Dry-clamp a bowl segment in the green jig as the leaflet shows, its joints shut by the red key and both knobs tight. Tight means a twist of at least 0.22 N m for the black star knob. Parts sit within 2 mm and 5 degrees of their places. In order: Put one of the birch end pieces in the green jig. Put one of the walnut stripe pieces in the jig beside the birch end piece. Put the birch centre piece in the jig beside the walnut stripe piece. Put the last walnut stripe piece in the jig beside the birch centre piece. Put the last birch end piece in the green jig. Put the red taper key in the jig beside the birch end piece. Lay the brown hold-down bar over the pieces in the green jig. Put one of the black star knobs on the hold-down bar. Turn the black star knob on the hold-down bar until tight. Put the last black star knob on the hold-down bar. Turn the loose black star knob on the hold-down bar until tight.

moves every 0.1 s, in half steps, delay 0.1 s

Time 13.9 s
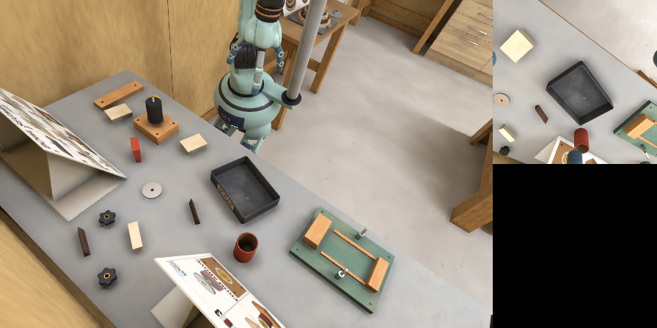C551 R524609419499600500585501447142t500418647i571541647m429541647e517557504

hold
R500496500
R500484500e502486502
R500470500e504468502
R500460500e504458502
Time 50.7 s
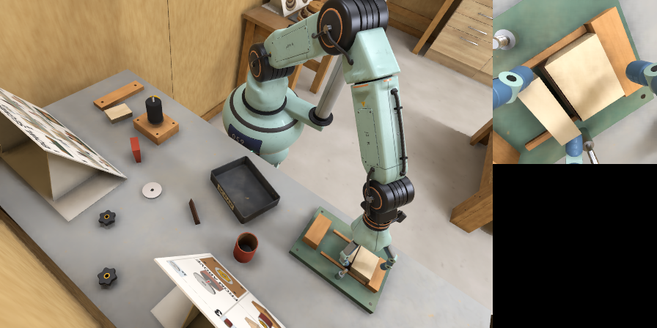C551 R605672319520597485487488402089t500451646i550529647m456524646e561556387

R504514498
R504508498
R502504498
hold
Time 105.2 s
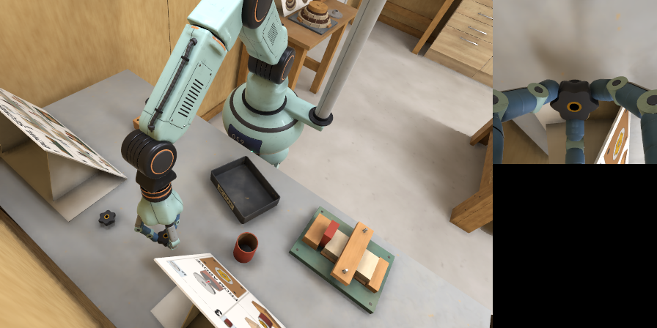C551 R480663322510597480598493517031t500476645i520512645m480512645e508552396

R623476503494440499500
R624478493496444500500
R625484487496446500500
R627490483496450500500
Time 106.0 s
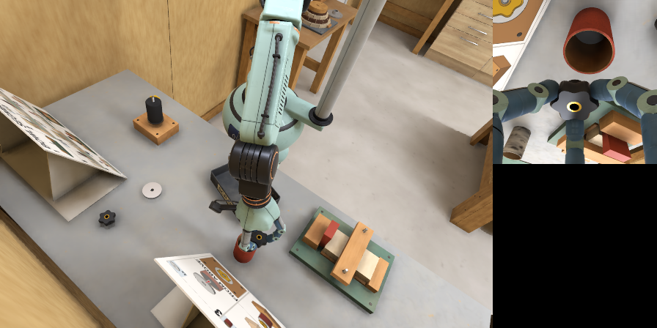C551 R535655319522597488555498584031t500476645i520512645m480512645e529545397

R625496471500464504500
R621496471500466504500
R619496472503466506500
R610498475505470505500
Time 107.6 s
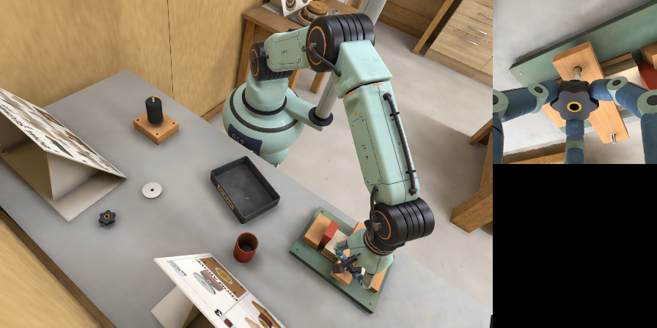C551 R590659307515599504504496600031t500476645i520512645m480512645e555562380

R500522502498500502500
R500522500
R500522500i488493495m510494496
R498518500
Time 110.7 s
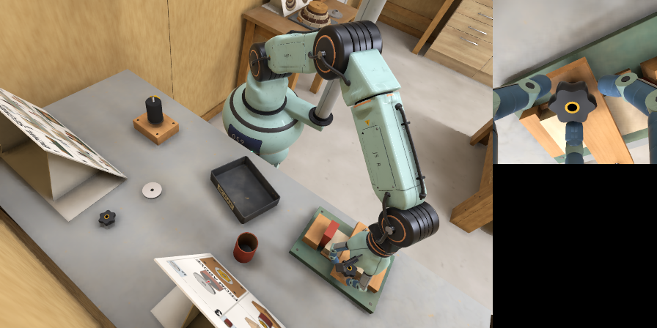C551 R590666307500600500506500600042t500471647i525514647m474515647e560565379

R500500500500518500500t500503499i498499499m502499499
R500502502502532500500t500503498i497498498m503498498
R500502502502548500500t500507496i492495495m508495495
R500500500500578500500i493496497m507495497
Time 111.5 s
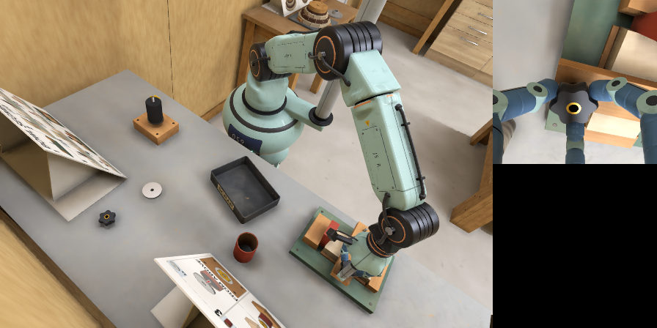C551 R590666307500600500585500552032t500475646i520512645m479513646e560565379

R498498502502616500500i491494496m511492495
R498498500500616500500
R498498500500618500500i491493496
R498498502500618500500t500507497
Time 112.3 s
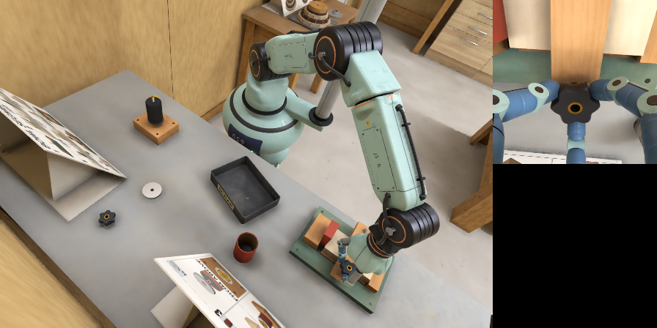C551 R590666307500600500534500406031t500476646i520512646m480513645e560565379

R498498502502618500500
R498498502500616500500m509491495
R498498502500616502500
R498498502502616500500
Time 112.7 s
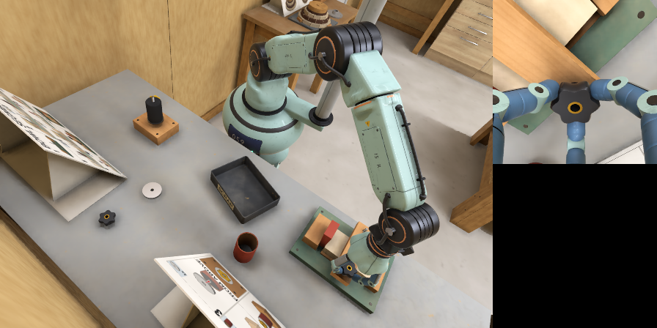C551 R590666307500600500449500414031t500476646i521512646m480513645e560565379

R498498502500618500500
R498498502500618500500
R498498504500616500500
R498498504502616500500
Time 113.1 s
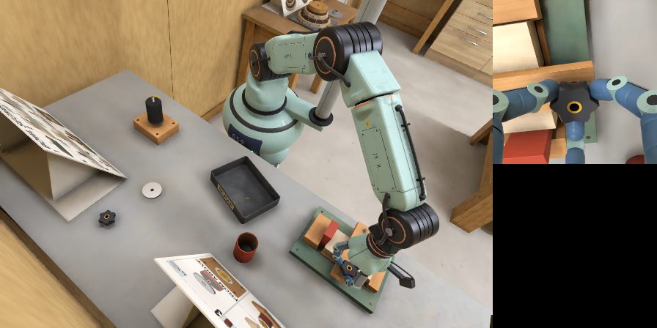C551 R590666307500600500401500485031t500476646i521511645m480512645e560565379

R498498502502618500500
R500498502500616502500
R500498502500608502500i489497496m509494496
R500498502500568500500
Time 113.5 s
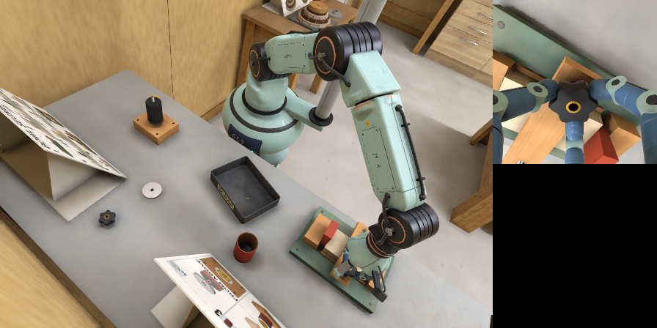C551 R590666307499600500425499566031t500475646i520511645m480511645e560565379

R500498502500524500500
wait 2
Rt500507498i492497497m507496497
Rt500502499i497499499m502499499
Rt500499500i501501500m499501500
R500498502502498500500t500497500i503502500m497502500
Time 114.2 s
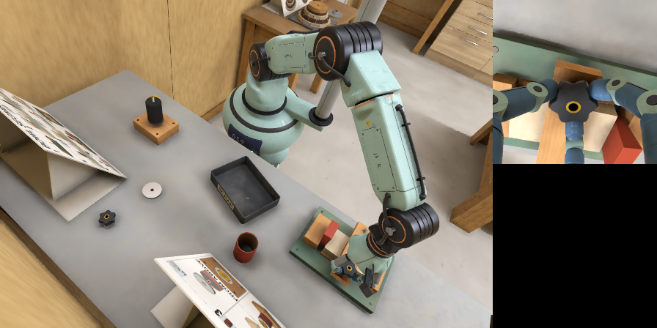C551 R590666307499600500440499580033t500474646i521511646m479512645e561565379

R500500502502496500500t500495500i504503500m496502500
R500500500500494500500t500494500i506504500m494504500
R500500500498486500500i505504501m495503501
R500500500500470500500
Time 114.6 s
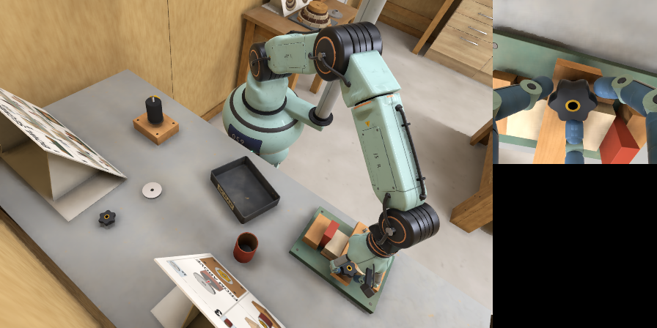C551 R590666307499600501437499577044t500468646i526514646m474514645e561565379

R500500500500436500500
R500500498500404498500m499501500
R500500500500388498500i501500500m499501500
R500500500500386500500
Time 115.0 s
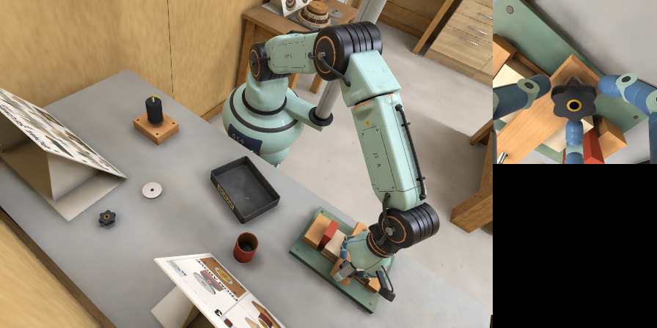C551 R590666307500600501402500522049t500467646i528516646m472516646e560565379

R500500500500384500500
R500500500500384500500
R500500500500386500500
R500500500500384498500
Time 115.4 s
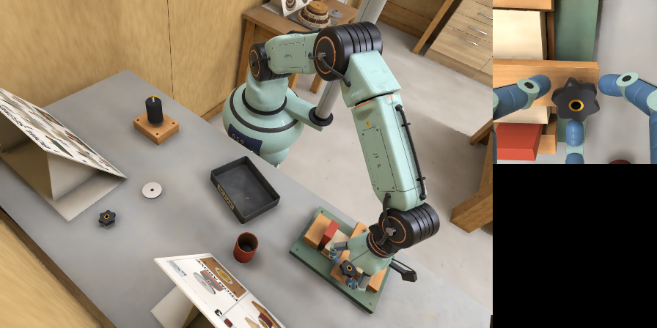C551 R590666307499600501414500448049t500467646i528516646m472516646e561565379

R500500500500384498500
R500500500500384500500
R500500500500384500500
R500500500500384500500
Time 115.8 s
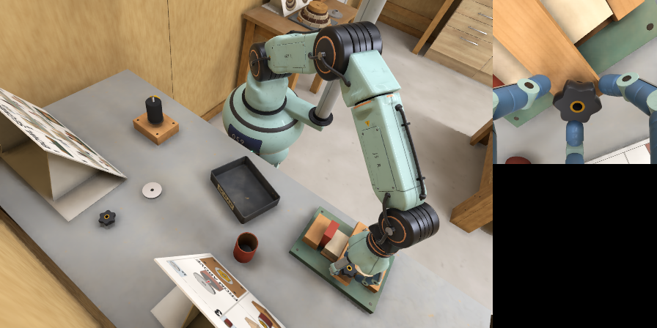C551 R590666307500600501496501400050t500467646i528516646m472516646e560565379

R500500498500384500500
R500500500500386500500
R500500500500386498500
R500500500500386498500
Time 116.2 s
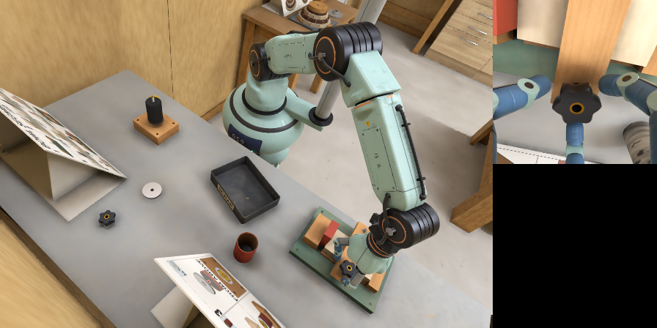C551 R590666307500600501566501425050t500467646i528516646m472516646e561565379

R500500500500384500500
R500500500498384500500
R500500500498386500500
R498500500500386500500
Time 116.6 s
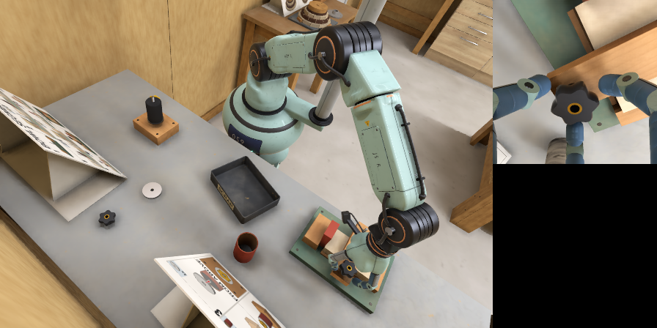C551 R590666307500600500600500503050t500467646i528516646m472516646e560565379

R500500500500384500500
R500500500500384500500
R500500500500384500500
R500500500500394500500
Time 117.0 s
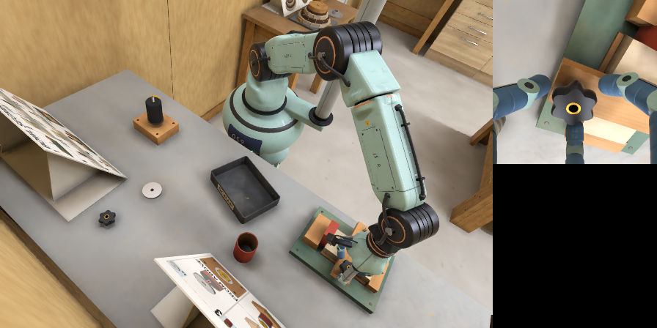C551 R590666307500600501562499578050t500467646i528516646m472516646e560565379

R500500500500432500500
hold
hold
hold
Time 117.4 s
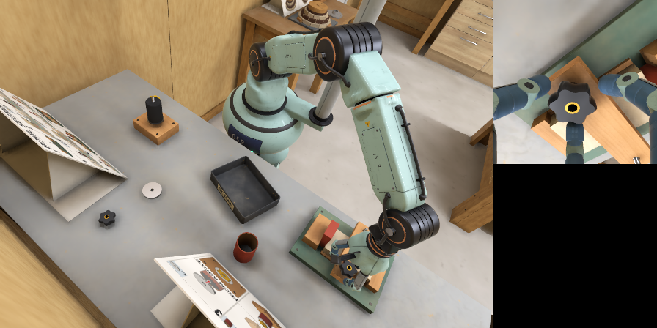C551 R590666307500600501526499597050t500467646i528516646m472516646e560565379

R500500500498502500500t500511500i490494500m510494500
R500500500500506500500
R500500500500512500500t500511500i490494500m510494500
R500500500500518500500t500500499i499500499m502499499
R500500502500532500500t500503497i496498497m506496496
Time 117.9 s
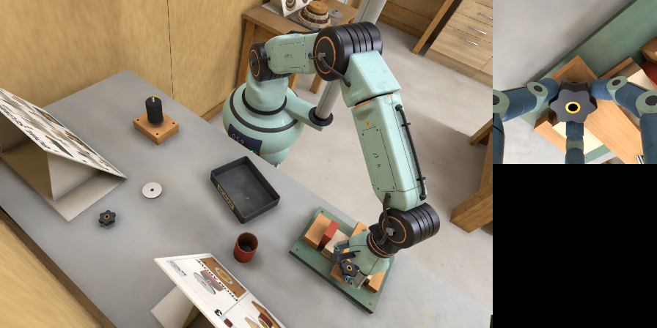C551 R590666307500600501531500595034t500475647i521512647m477513647e560565379

R500502500500550500500t500508495i490495494m511493493
R498500500500574500500t500509496
R498498500500598500500t500510497i489494495m511493495
R498498500500610500500i490494496
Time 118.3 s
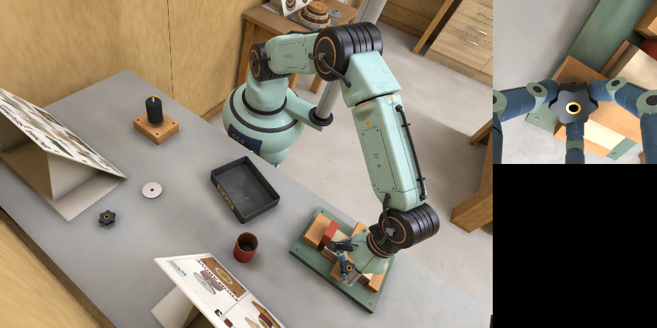C551 R590666307500600500564500577031t500475645i520511645m479512645e561565379

R498498500500612500500
R498498502502612500500m511492495
R498498502502612500500i490492495
R498498502500612500500
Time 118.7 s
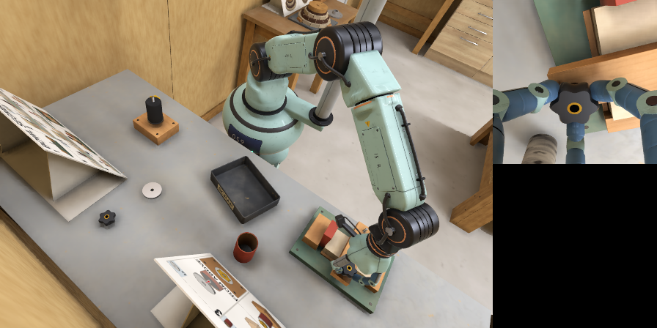C551 R590666307500600501600500494031t500477646i519512646m479513646e560565379

R498498502500614500500
R498498502500612500500
R498498502502612500500
R498498502502612500500
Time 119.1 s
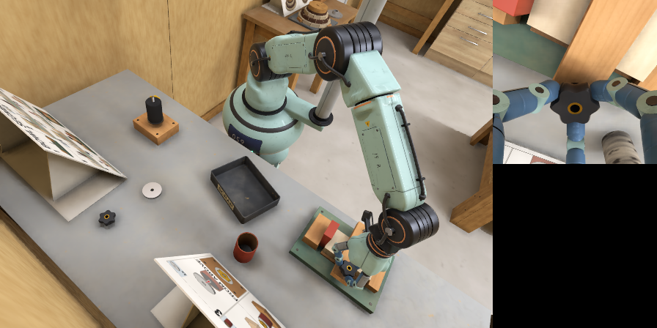C551 R590666307500600500569500428031t500477646i520512646m479513646e560565379

R498498502500612502500
R498498502500612502500
R498498502500612500500
R498500502500612500500
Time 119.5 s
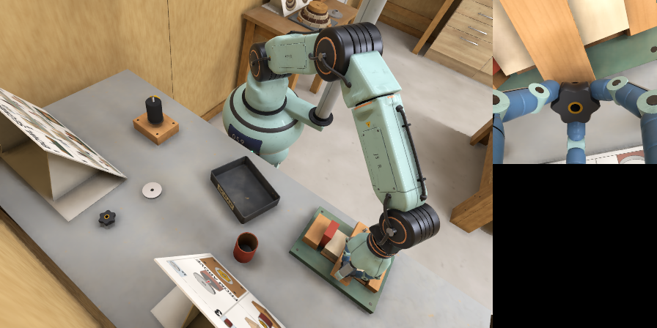C551 R590666307499600500492500400031t500477646i521512646m480513646e561565379

R498498502500612500500i488493495m509490496
R498498502500612500500
R498500502500612500500
R498500502502612500500
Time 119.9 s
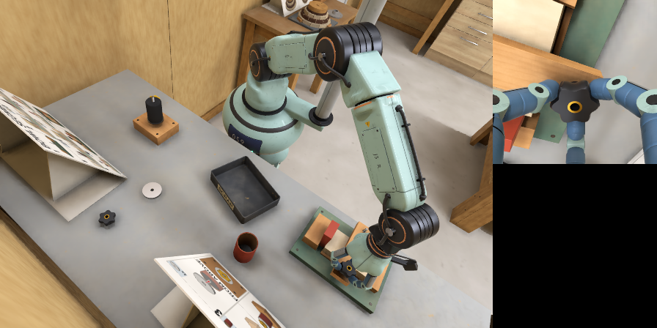C551 R590666307500600500420500440031t500476646i521511646m481512646e561565379

R498500502502612500500
R500500502500614500500
R500500502500612500500
R500500502500612500500
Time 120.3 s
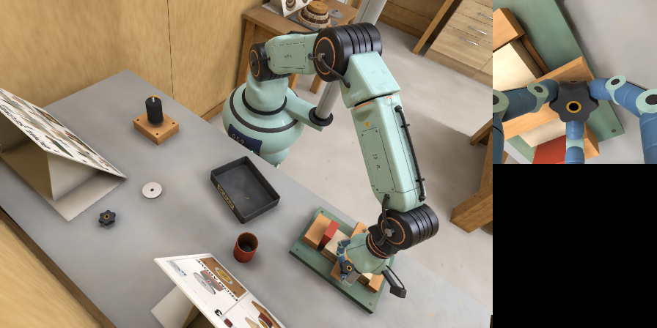C551 R590666307500600500405500531031t500476646i521510646m480511646e560565379

R500500502500604502500
R500500502500564502500
R500500502500524500500t500510496i489495495
Rt500508497i491497497m507494496
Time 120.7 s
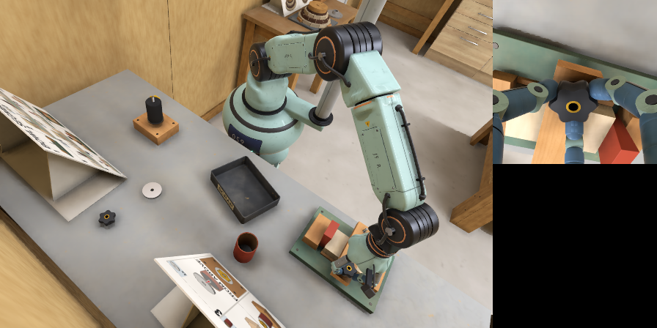C551 R590666307499600500438499579031t500475646i520510646m480511646e561565379

Rt500507497i492497497m505494497
Rt500506498i494498498m505496498
Rt500502499i498499499m502498499
Rt500499500i501500500m499501500
R500500500502498500500t500497500i503502500m497502500
Rt500495500i504503500m496503500
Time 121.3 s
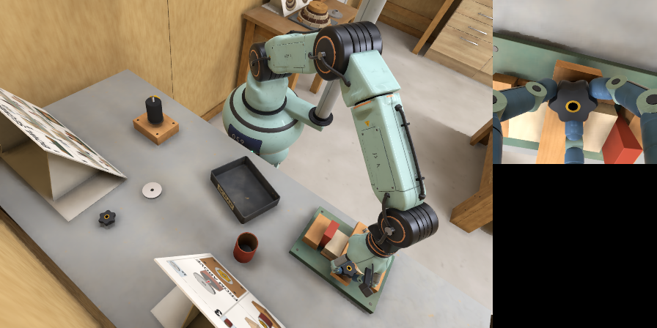C551 R590666307500600500440500580034t500473646i522510646m479511646e560565379

R500500500500498500500t500493500i507505500m493504500
R500498500498494500500t500495500
R500498500500486500500t500498500m496503500
R500500500500470500500
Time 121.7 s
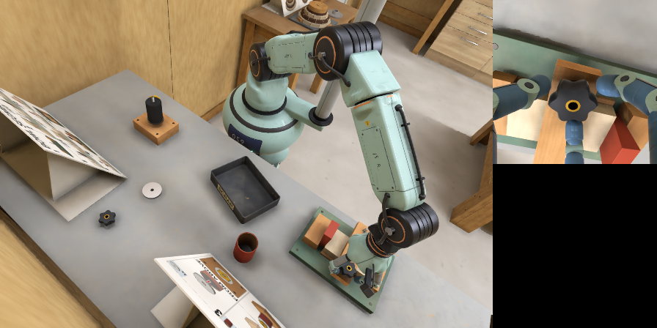C551 R590666307500600500437499577048t500467646i528515646m472515646e560565379

R500502500500436500500
R500500500500404500500
R500500500500390500500
R500500500500384498500
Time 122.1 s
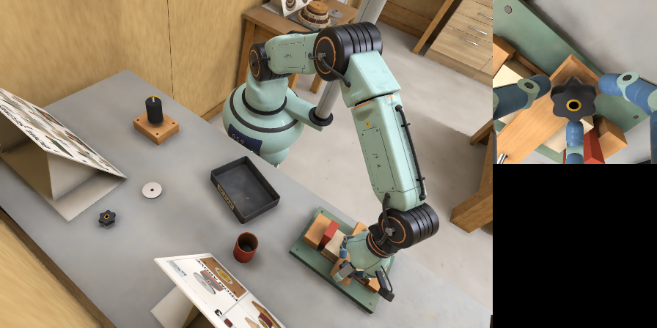C551 R590666307499600501402499522050t500467646i529516646m471517646e561565379

R500500500500384498500
R500500498500386500500
R500500500500386500500
R500500500500384500500
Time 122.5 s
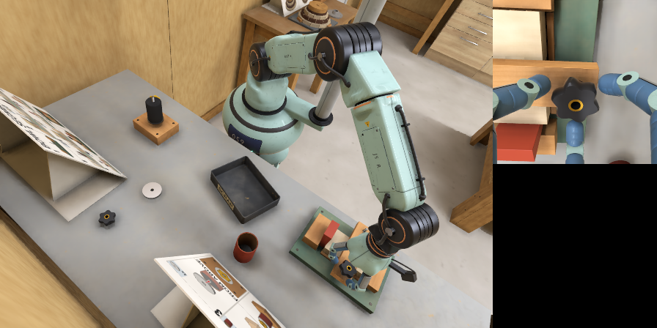C551 R590666307499600501414500449050t500467646i529516646m471517646e561565379

R500500500500384498500
R500500500500384498500
R500500500500384500500
R500500500500386500500
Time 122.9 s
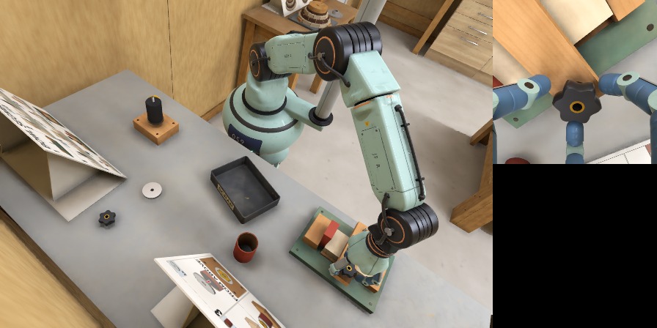C551 R590666307500600501485501401050t500467646i529516646m471517646e560565379

R500500500500384500500
R500500500498384500500
R500500500500386500500
R500500500500386500500
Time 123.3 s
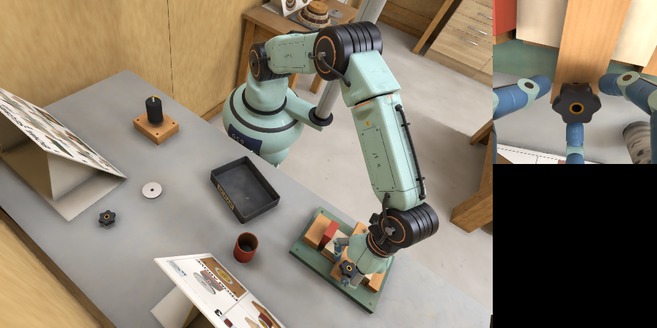C551 R590666307500600500566500425050t500467646i529516646m471517646e560565379

R500500500500384500500
R500500500500386500500
R500500500500386500500
R500500500500386500500
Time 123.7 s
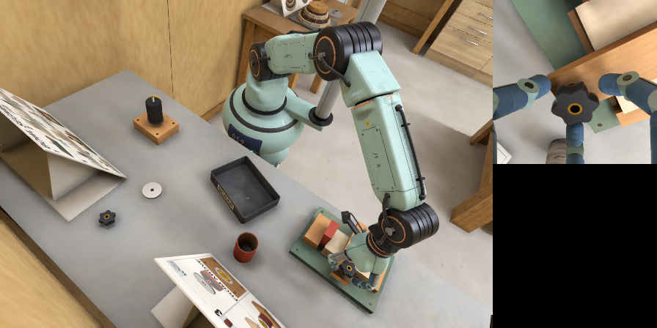C551 R590666307500600501599500513050t500467646i529516646m471517646e561565379

R500500500500384500500
R500500500500384500500
R500500500500386500500
R500500500500394498500
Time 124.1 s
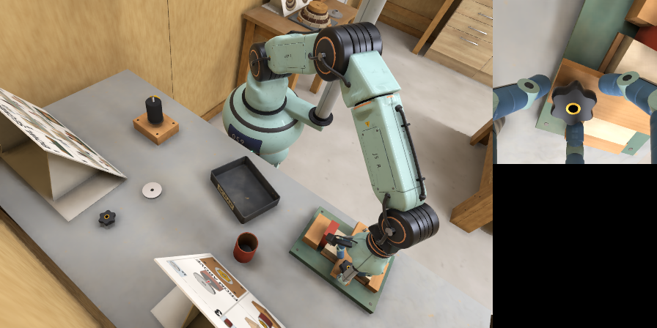C551 R590666307499600501562500578050t500467646i529516646m471517646e561565379

R500500500500434498500
R500500500500476500500
hold
hold
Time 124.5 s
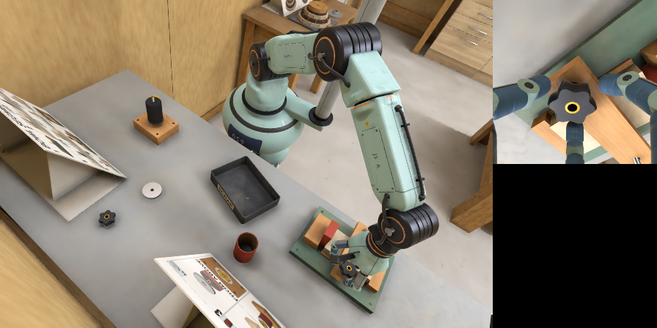C551 R590666307500600501526499597050t500467646i529516646m471517646e560565379

R500500500498504500500t500505500i496499500m504497500
R500500500498506500500t500511500i490496500m510494500
R500500500500512500500t500511500
R500500500502518500500t500504500i491495500m508495500
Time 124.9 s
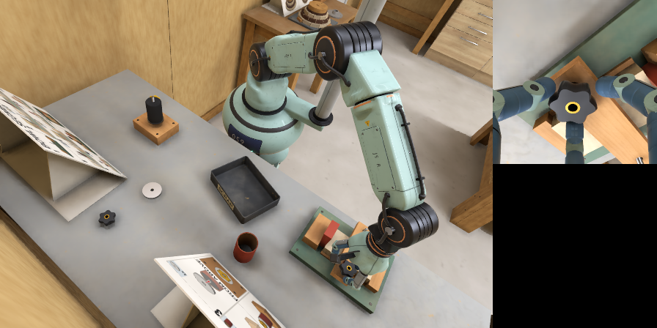C551 R590666307500600500529500596038t500474647i524514646m476513647e560565379

R498500500502532500500t500502499i500499500m502499499
R498500500500548500500t500506497i496497497m507496496
R498500500500576500500t500510496i491495495m511493494
R498500500500600500500t500510496i490495495m512492494
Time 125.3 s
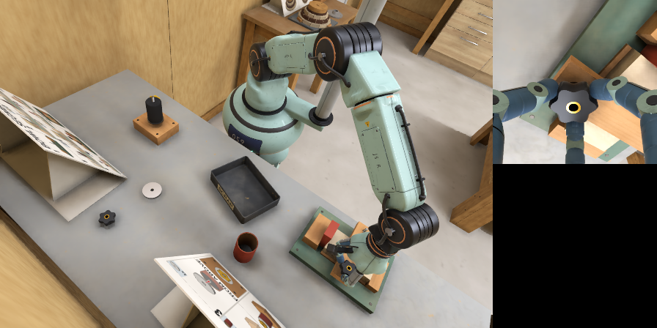C551 R590666307500600501556500583033t500475646i520511646m479513646e560565379

R498500502500612502500t500511496i489495495m513491494
R498500502500612502500
R498498502500612500500i490494496
R498498502500612500500i490493496
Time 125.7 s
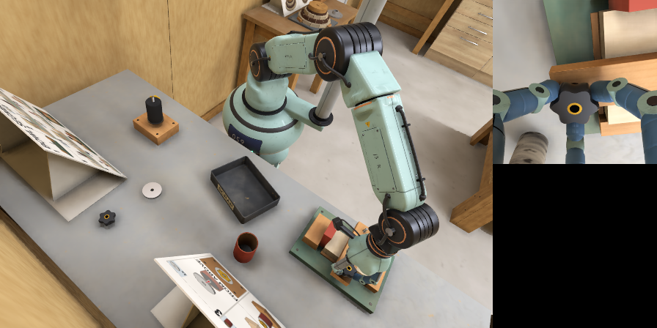C551 R590666307499600500599501515031t500477646i519512645m479513646e561565379

R498500502502614500500
R498500502502614500500
R498498502500614500500
R498500502500612500500
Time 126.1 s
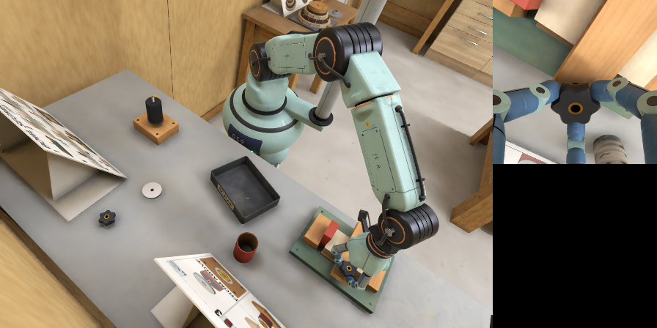C551 R590666307500600501576501435031t500477646i520512646m480514646e561566379

R498500502500612500500i489493495m511489494
R498500502502612500500
R498500502502612500500
R498500502502614502500
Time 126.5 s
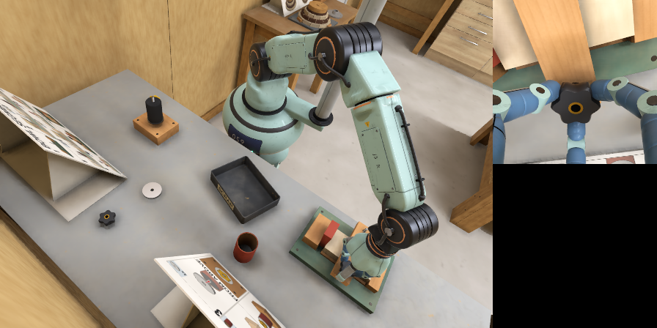C551 R590667307500600501503501400031t500477646i520512646m480513646e560565379

R498500502500614502500
R498500502500612500500
R498500502500612500500
R498500502502614500500i487495495m510489495
